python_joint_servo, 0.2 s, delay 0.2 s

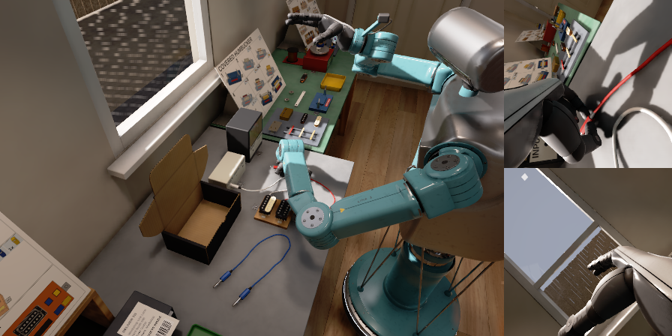R joints 96 11 -56 121 3 -85 146, 524 62 1296, 53 84 12, 83 -54 16, 96, tips 15 -12 123, 21 106 124, 4 106 125. L joints 68 30 -69 95 56 -53 -26, 577 59 781, 37 8 -93, -21 98 1, 1, tips 18 -35 106, 19 -57 107, 7 -44 67. Torso joints 211. Base. Camera 230 875 1619, 35 -64 -69, -88 -47 -2
right.servo_j([1.679, 0.188, -0.973, 2.107, 0.044, -1.485, 2.541])
right.gripper.move(0.096)
right.move_thumb(0.015, -0.012, 0.123)
right.move_index(0.021, 0.106, 0.124)
right.move_middle(0.004, 0.106, 0.125)
left.servo_j([1.187, 0.532, -1.199, 1.658, 0.972, -0.919, -0.456])
left.gripper.move(0.001)
left.move_thumb(0.018, -0.035, 0.106)
left.move_index(0.019, -0.057, 0.107)
left.move_middle(0.007, -0.044, 0.067)
torso.move(0.211)
base.move(0.000, 0.000, 0.000)

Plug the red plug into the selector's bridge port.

right.servo_j([1.680, 0.186, -0.974, 2.106, 0.044, -1.485, 2.541])
left.servo_j([1.307, 0.559, -1.172, 1.660, 1.113, -1.069, -0.537])
left.gripper.move(0.000)
left.move_thumb(0.017, -0.036, 0.105)
left.move_index(0.019, -0.054, 0.106)
left.move_middle(0.007, -0.045, 0.065)
